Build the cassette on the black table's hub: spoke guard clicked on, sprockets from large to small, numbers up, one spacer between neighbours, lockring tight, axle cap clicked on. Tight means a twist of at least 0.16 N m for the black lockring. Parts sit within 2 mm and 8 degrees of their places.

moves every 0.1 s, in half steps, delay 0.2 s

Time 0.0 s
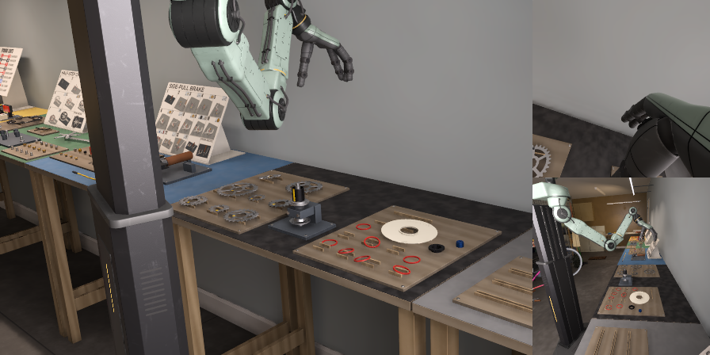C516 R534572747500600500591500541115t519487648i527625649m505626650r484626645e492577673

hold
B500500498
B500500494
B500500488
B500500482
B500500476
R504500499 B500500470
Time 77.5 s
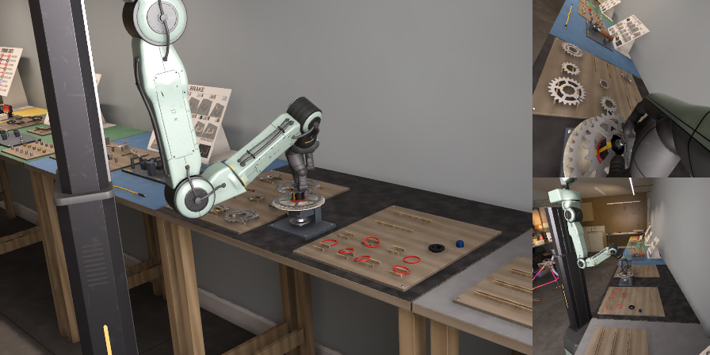C516 R512637697507600503488497599024t522527629i523586630m508554578r486550569e446615631

R500504500
R500504500
R500504500
hold
R500502500
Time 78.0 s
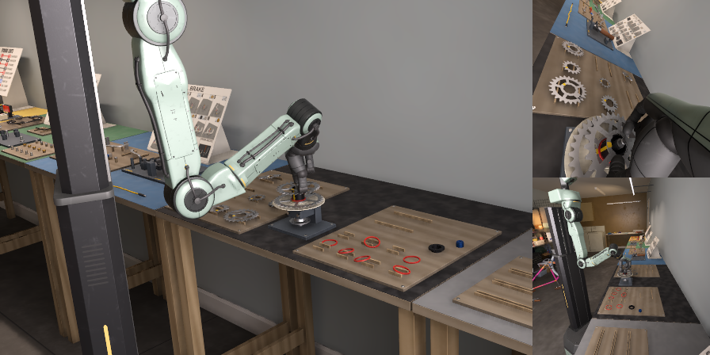C516 R512638697507600503488497599024t523527629i523586630m508554578r486550569e446615631

hold
hold
hold
R500510500
R500520500
R500520500
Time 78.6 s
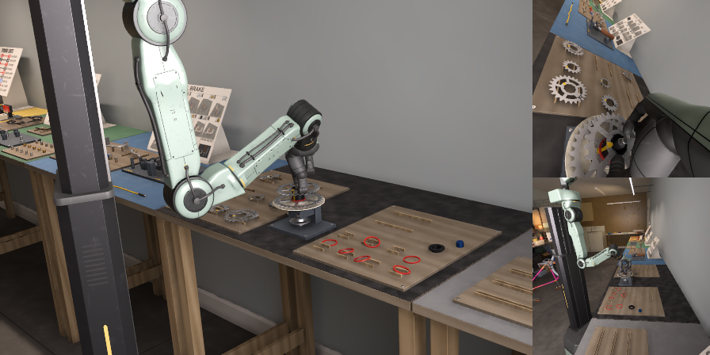C516 R512639697507600503488497599024t523527629i523586630m508554578r486550569e445615631

R500512500
R500506500
hold
hold
hold
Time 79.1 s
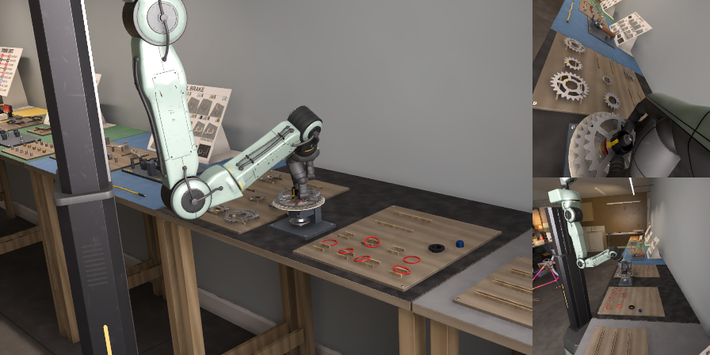C516 R512643697507600503488497599024t523527629i523586630m508554578r486550569e444615630

Rt500502500i500498500
Rt500500499i500499500
R500498500t500499500i500501500
hold
Rt500498500i500502500
Ri500502500
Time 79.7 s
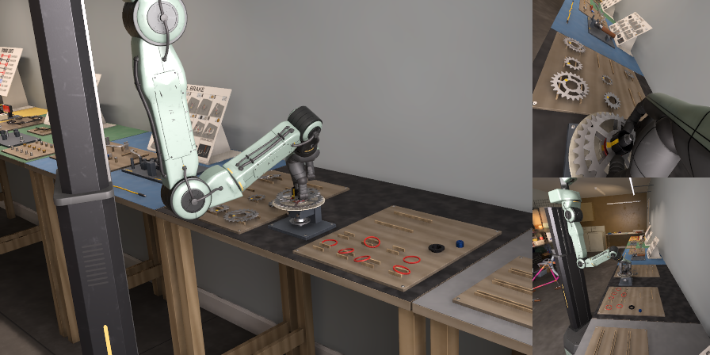C516 R512643697507600503488497599024t523526629i523586631m508554578r486550569e444615630

Rt499496501i499503500
Rt499496501i500503500
Rt499497500i500502500m500500502r500499502
Rt500500499i500501500m500499506r500498506
Rt500501500m500500507r500499507
R500498500m500500507r500499507
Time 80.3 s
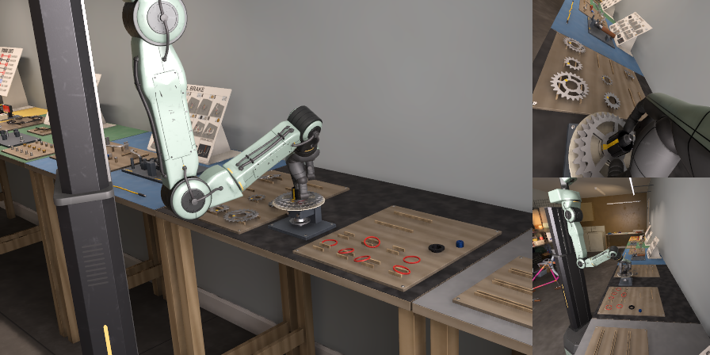C516 R512643697507600503488497599031t522522629i522590631m508554578r486550569e444615630

Rm500500505
R500496500m500499504r500500503
R500492500
R500486500m500500501
R500478500
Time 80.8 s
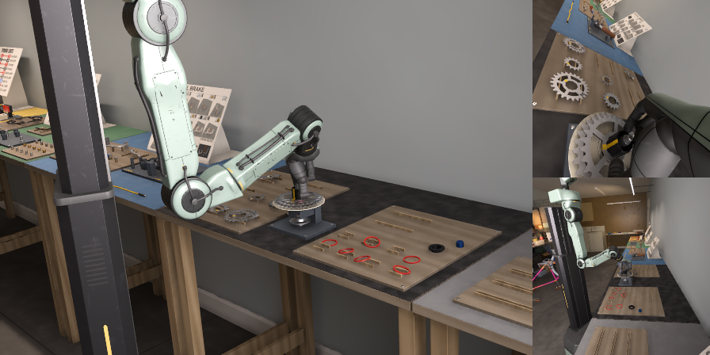C516 R512642697507600503488497599030t522523629i522590631m508553588r486548579e444615630

R500472500
R499466498
R500460500
R500464500
R500472500
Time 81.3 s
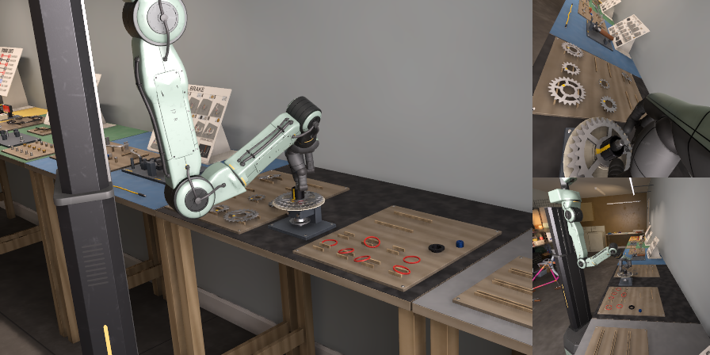C516 R512636697507600504489497599030t522523629i522590631m508552589r486549579e446615631

R500484500
hold
R500498500
hold
hold
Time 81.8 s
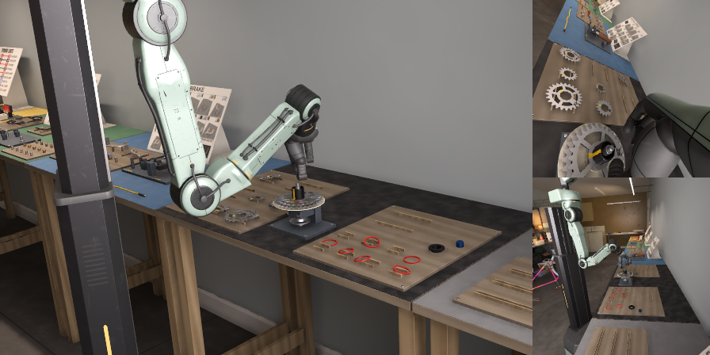C516 R512629697507600503488497599030t522523629i522590631m508552589r486549579e449615633

R509500482i500499500
R520502459t500504500i500496499m500500499r500500499
R531504436t500501499i500499499m500500501r500500501
R535504424499500503500t500503499i500497499m500500499r501500500
R532506434497500503500t500507498i501493498m500500497r500500497
R528514446497500503500t500499500i500500501m500500501r500499500
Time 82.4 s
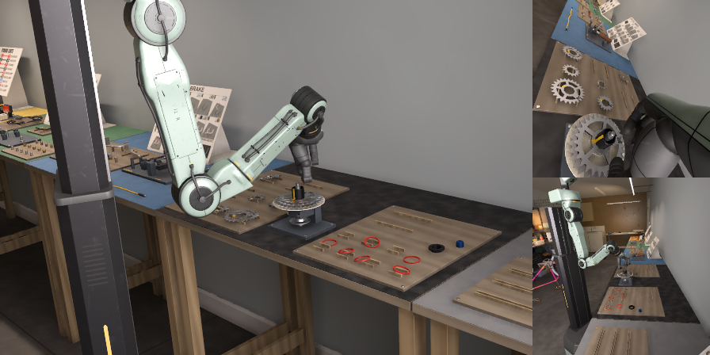C516 R516630689507600504488497599026t522525629i522588630m508553589r486549579e450615632

R528532446495500504500t500497500m500500502r500500501
R529546439495500504500r500500502
R528556441497500503500
R524558449497500503500
R517554464497500503500
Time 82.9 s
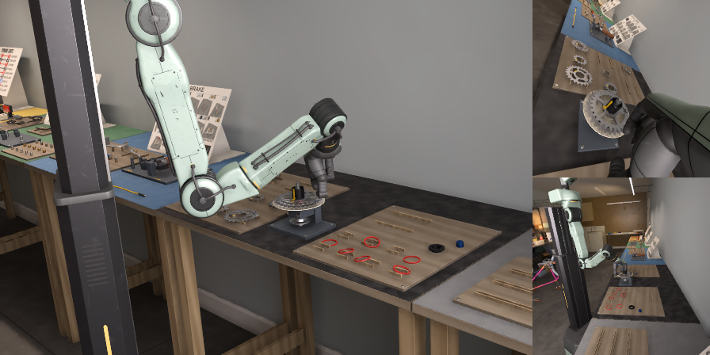C516 R524636672503600502488498599026t522525628i522587631m508553590r487548579e453614630

R512546479
R507534489496500501500
R502522495
hold
hold
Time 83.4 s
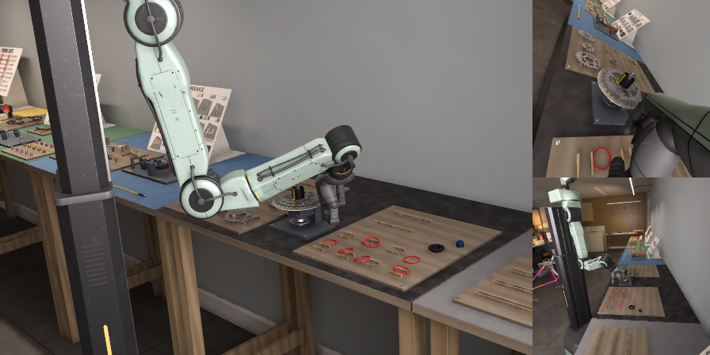C516 R529650663500600501488499599027t522524628i522588631m508553590r487548580e454614629

R500500500
hold
R500502500
R500516500500496500500
R498530501500492500500
R498538501500490500500
